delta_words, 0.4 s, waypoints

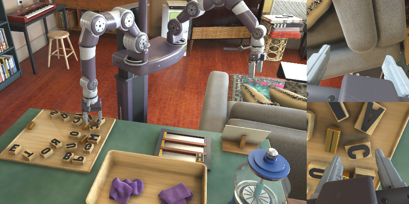R -284 826 1098, 0 100 0, 98 -1 20, 59. L 584 637 1326, 12 99 -10, -64 0 -77, 94. Base. Camera 895, 2 54 84, 100 -3 0

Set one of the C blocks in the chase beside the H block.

R right 2 down 10 near 1 L right 0 B500500500
